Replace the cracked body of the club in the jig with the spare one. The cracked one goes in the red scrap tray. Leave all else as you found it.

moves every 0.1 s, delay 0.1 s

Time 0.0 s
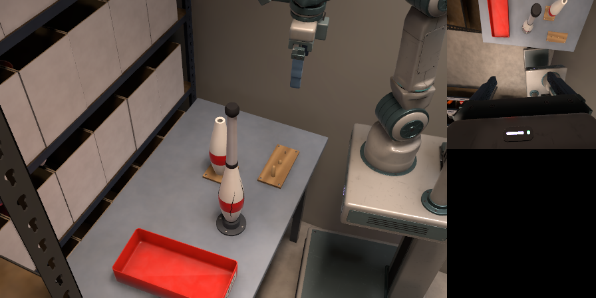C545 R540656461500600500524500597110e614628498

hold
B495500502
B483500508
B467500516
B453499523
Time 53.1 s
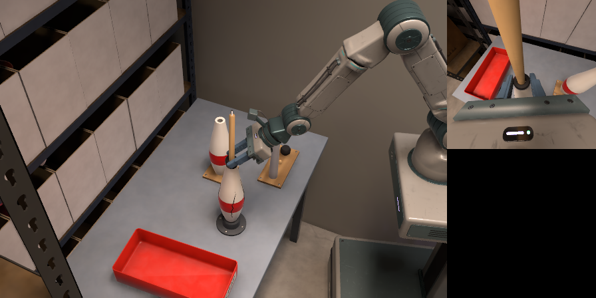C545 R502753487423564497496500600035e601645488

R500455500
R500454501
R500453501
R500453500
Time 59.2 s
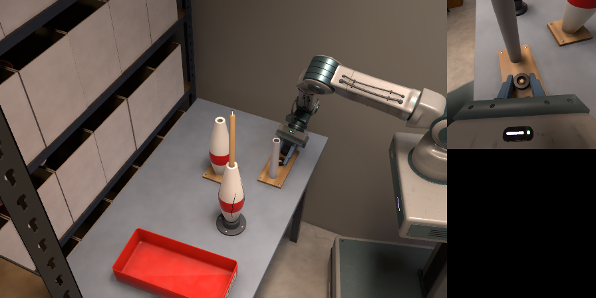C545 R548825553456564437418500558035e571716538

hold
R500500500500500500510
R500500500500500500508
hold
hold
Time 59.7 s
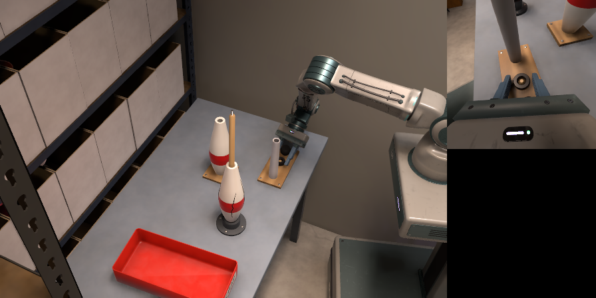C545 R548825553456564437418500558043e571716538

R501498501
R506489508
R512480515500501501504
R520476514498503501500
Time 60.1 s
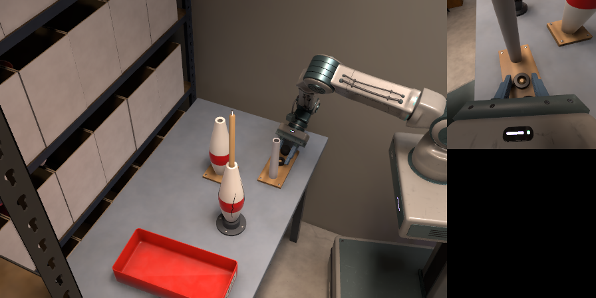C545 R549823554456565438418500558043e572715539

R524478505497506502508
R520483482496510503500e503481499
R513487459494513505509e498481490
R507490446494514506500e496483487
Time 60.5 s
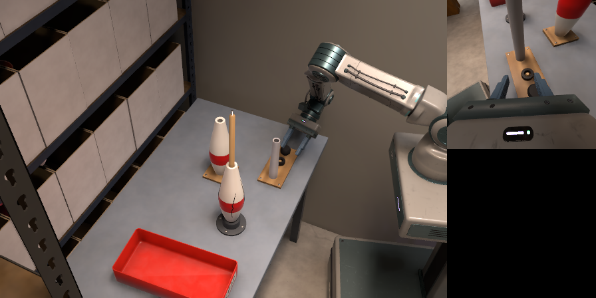C545 R557814555448561440424500565054e575707542

R503490445494515506509e497485489
R497489445494516507500e496489488
R491489446494516507509e495493487
R483488448495516508500e493496484
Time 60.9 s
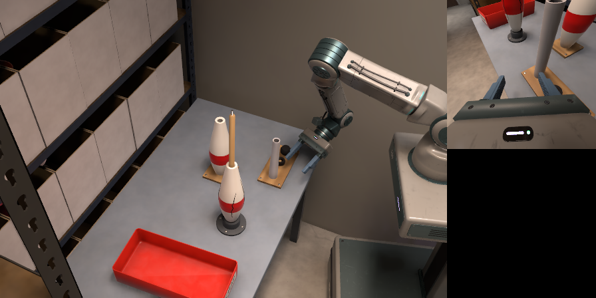C545 R559810532430550449441500580072e573700536

R477488450495516508509
R470488454496516508500
R464489459497516508508
R459489463497515508500
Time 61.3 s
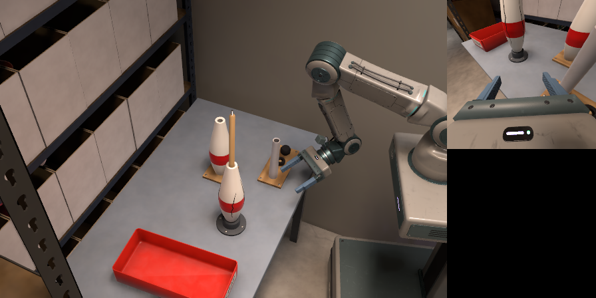C545 R550805511415539464461500592090e570699529

R456490466497515508507
R453490470498514508500
R453491472499513507505
R460492477499511506500
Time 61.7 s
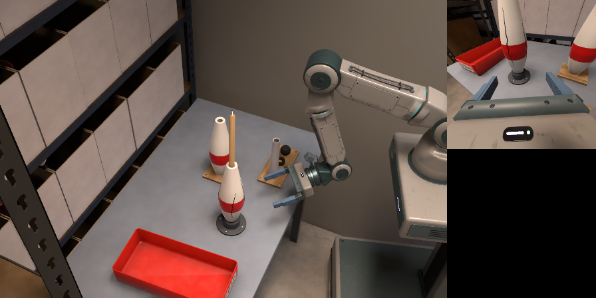C545 R531801496405528483482500598105e566700520

R470494482500509505500
R482496490500505503500
R492498495500502501500
R497499499500501500500
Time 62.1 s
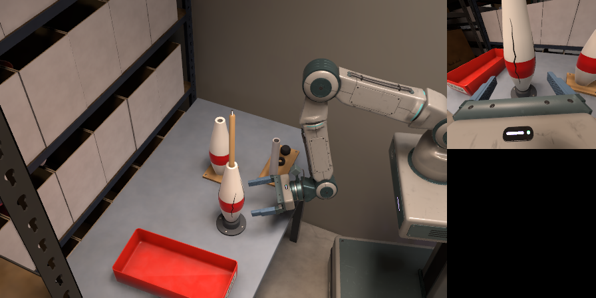C545 R518798488402521495495500600110e564701513

hold
hold
hold
hold
R488500499
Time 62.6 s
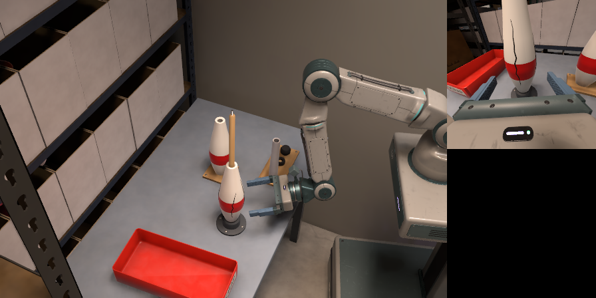C545 R518798488402521496496500600110e564701512

R475500499
R468500499
R468500499
R474499499
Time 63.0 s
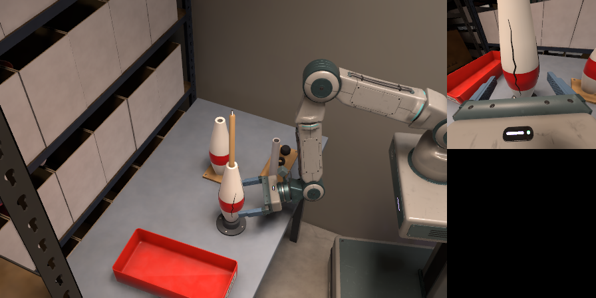C545 R507798487402521496496500600110e564700511

R482499499
R491500500
hold
R500500500
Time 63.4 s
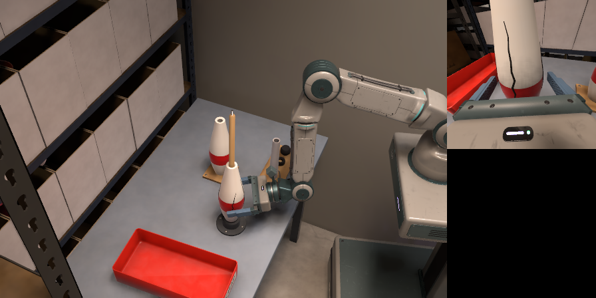C545 R501798487402521496496500600110e564700510

R500500500500500500460
R500500500500500500460
R500500500500500500460
R501499500500500500460
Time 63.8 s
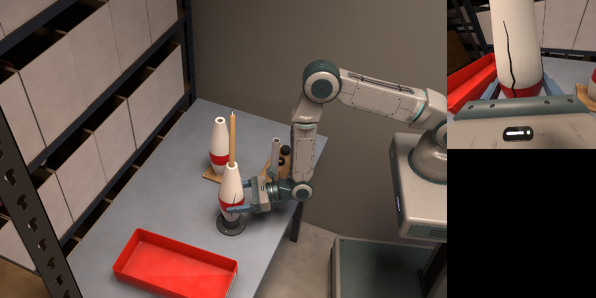C545 R500798487402521496496500600078e564700510

R500500500500500500490
R500500500500500500490
R500500500500500500490
hold
hold
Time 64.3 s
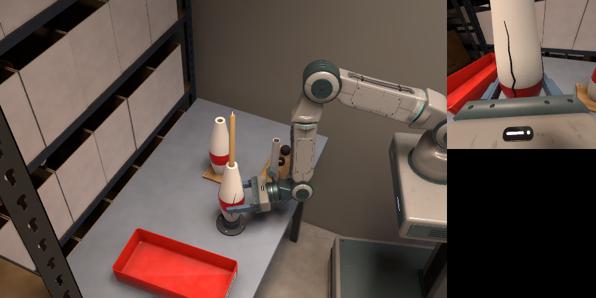C545 R501798487402521496496500600078e564700510

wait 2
R500491500
R500480500
R500467500
R500459500
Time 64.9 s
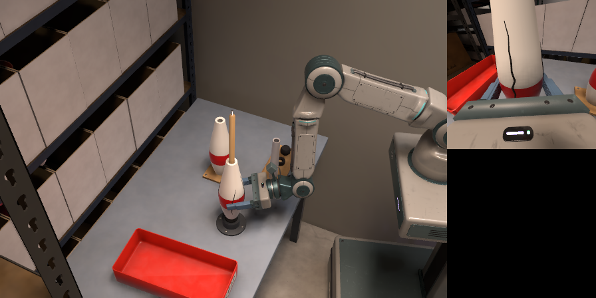C545 R501793487402521496496500600078e565697510

R500454500
R500453500
R500452501
R500451500
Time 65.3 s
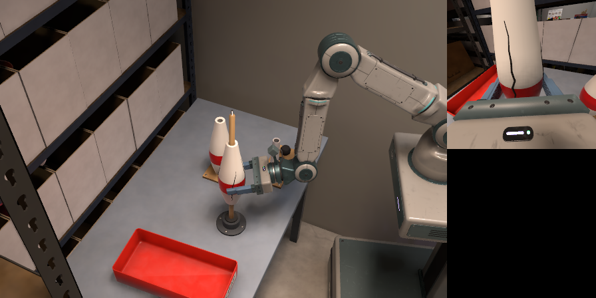C545 R501773487402521496496500600078e572679510

R500451500
R500452500
R500452500
R500452500
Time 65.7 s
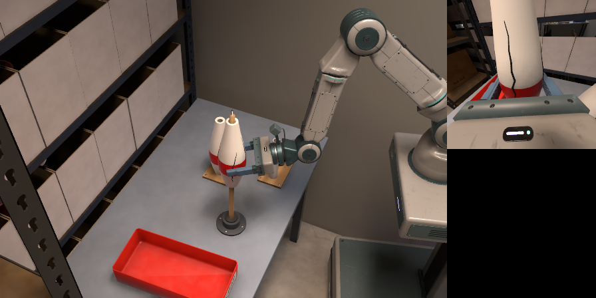C545 R501753487402521496496500600078e584661508

R500452500
R500452500
R500451500
R500451500
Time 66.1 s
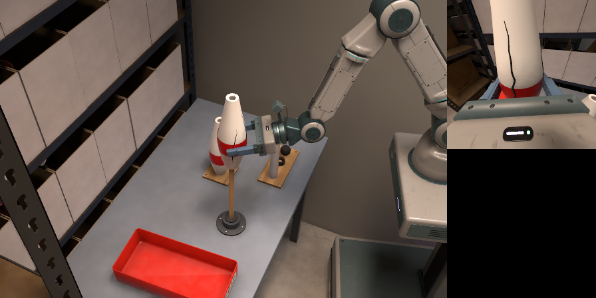C545 R501733487402521496496500600078e599647505

R500452500
R500452501
R500452501
R500452500
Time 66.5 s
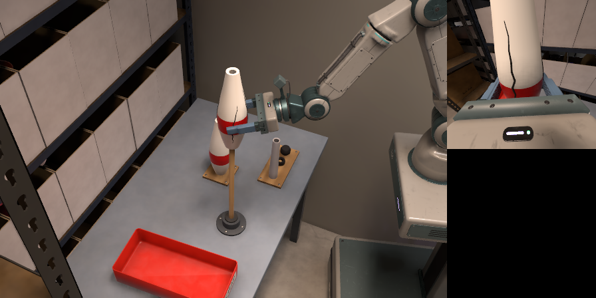C545 R501712487402521496496500600078e615637502

R500451500
R500451500
R500452500
R499454499
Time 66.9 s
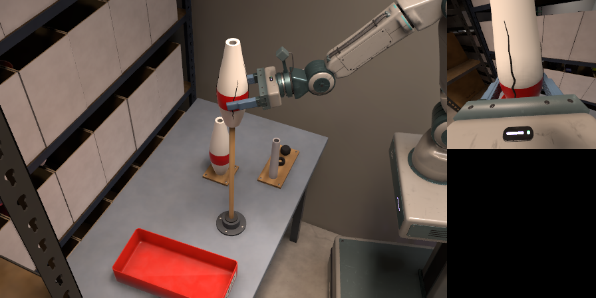C545 R501692487402521496496500600078e629631498

R490464493498497497500
R480479485497494493500
R473506478497493488500
R474529472498494485500
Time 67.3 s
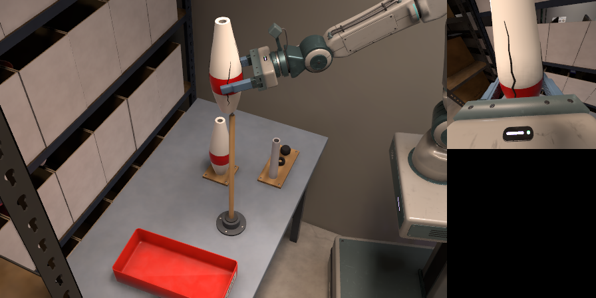C545 R495680483404528490491503600078e634630497

R482540472499496484500
R490542474500499484500
R497542477501501484500
R502545478502503484500
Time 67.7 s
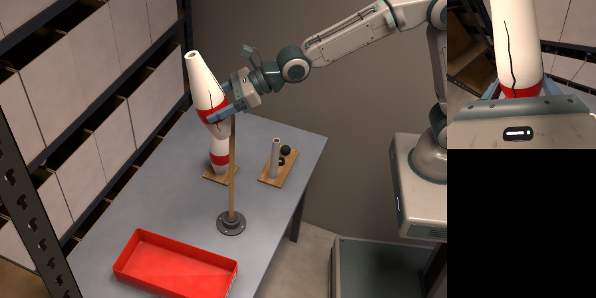C545 R488696472414549486488507599078e620634494

R505547480502504484500
R509549480502505483500
R512551481503506482500
R514552481503507482500
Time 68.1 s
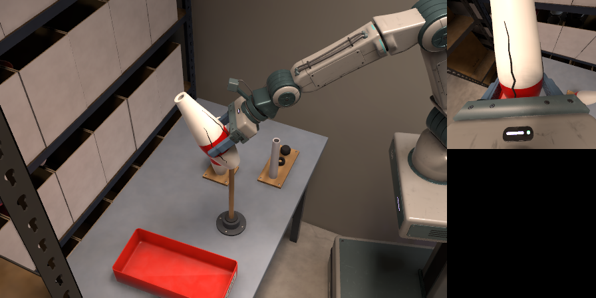C545 R491717463428569492495506600078e613638480

R515551480502507482500
R515551481501507482500
R515551481500507482500
R515552480500507482500
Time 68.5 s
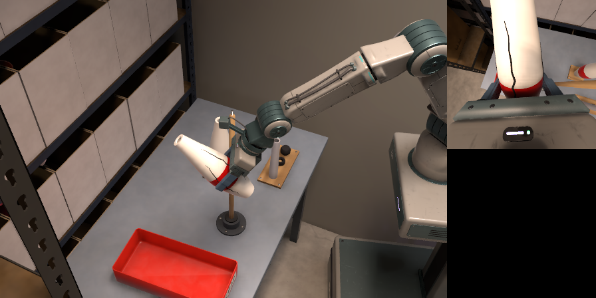C545 R497739455449586501507503600078e605646467

R516551479499506482500
R516551479498506482500
R516550479498506482500
R516550479497506482500
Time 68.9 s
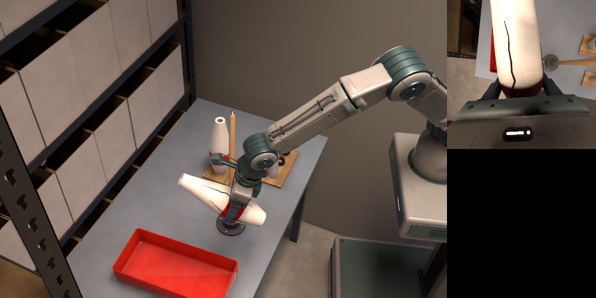C545 R504761446473596504517501599078e595657460

R516550478496507482500
R516549479496507482500
R516549478495506483500
R516549478495506483500
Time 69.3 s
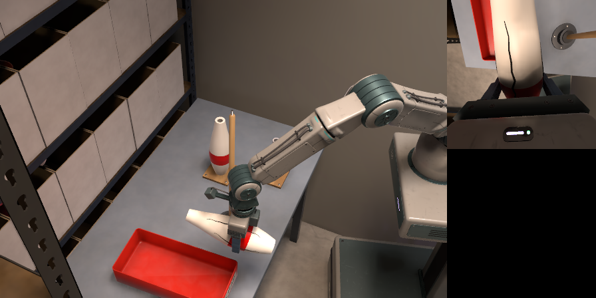C545 R511782437500600500527500596078e583673456

R515546479494506484500
R512539482495505486500e482543498
R509528487496504490500
R506514492
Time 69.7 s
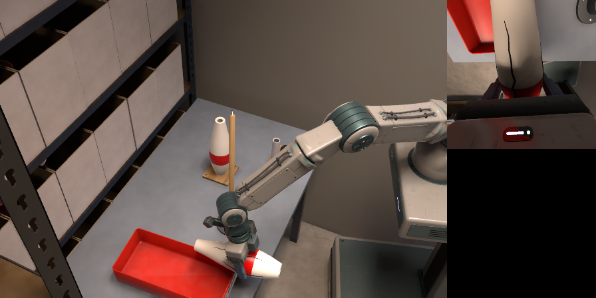C545 R517800429522597493534499594078e574692455

R502503498499501499500
hold
hold
hold
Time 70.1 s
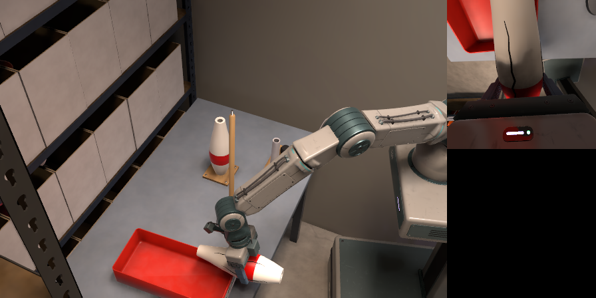C545 R518802427524597491536500593078e572696455

hold
B506500500
B519500500
B534500498
B547499494
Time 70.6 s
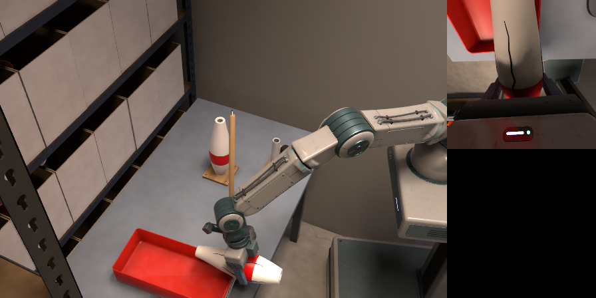C545 R516802426524597491535500594078e570696454

B556499492
B560499494
B559499497
B553499497
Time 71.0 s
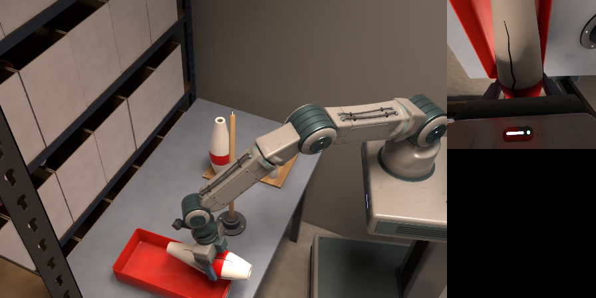C545 R493802430524597491535500594078e547696458

B543499498
B530499499
B514499500
hold
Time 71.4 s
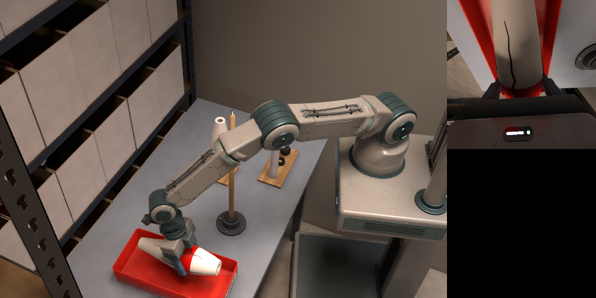C545 R473803434524597491536500593078e528696461

hold
hold
hold
hold
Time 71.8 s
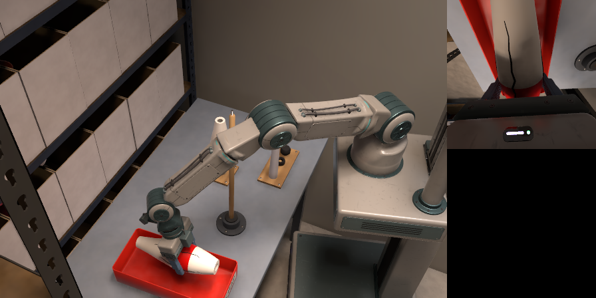C545 R473802434524597491536500593078e528696461

hold
hold
hold
R500510500 B500500500
